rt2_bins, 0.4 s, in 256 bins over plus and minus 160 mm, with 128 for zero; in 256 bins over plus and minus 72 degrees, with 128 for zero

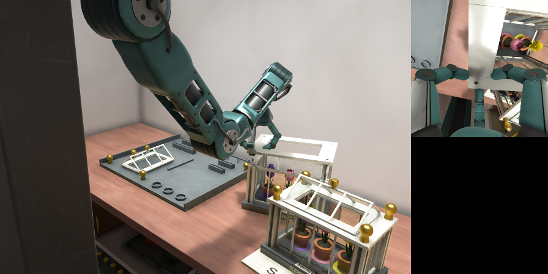R 560 28 188, 2 -5 -100, -20 -98 5, 38, tips 0 -29 136, 26 15 136, -20 12 136. Base. Camera -274 -434 573, 74 58 -34, 62 -78 2

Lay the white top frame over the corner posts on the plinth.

0 128 127 125 130 129 128 214 128 128 128 128 128 128 128 128 128 128 128 128
